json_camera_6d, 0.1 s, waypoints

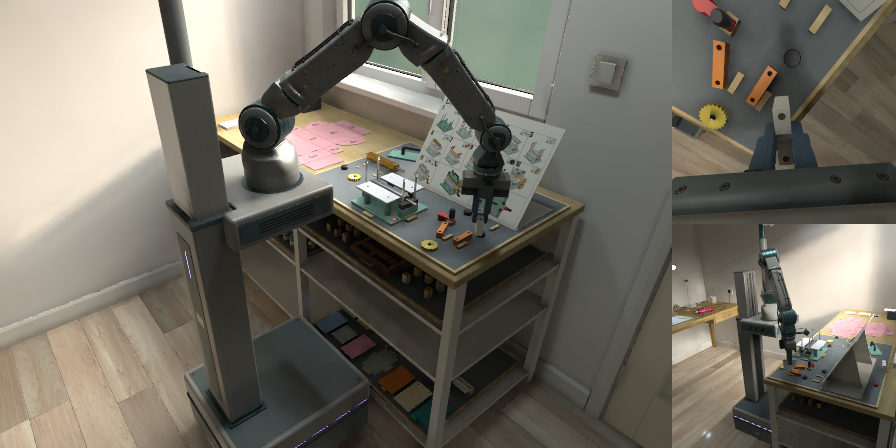R 367 -17 1216, 2 85 52, 98 8 -18, 15. Base. Camera 738, -2 -85 -52
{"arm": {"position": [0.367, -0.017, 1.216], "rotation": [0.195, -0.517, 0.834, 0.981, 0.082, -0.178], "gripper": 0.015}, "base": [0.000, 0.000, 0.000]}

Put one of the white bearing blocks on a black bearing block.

{"arm": {"position": [0.343, -0.063, 1.220], "rotation": [0.185, -0.518, 0.835, 0.983, 0.081, -0.167], "gripper": 0.000}, "base": [0.000, 0.000, 0.000]}
